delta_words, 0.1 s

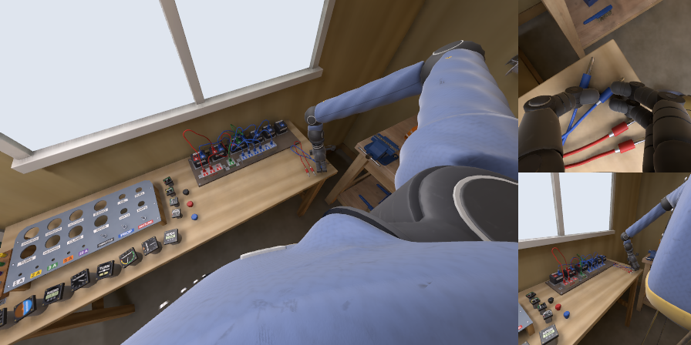R 379 861 603, 37 92 -11, -15 -6 -99, 15, tips 0 -20 158, 15 18 160, -15 18 160. Base. Head -24 57. Camera 872, 0 84 55, 100 0 0

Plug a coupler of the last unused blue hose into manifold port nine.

R away 1 close 11t500506500i500495500m500495500 B500500500 E501500
